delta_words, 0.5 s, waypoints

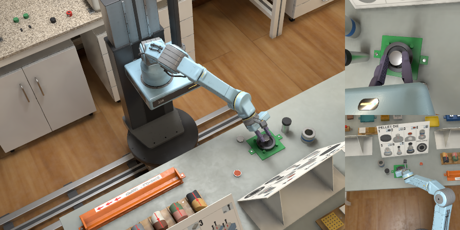R 251 1587 1113, 49 73 -48, -70 0 -71, 30. Camera 1649, -6 78 62, 100 8 0

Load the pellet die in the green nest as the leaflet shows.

R right 4 down 8 tipaway 0 close 8
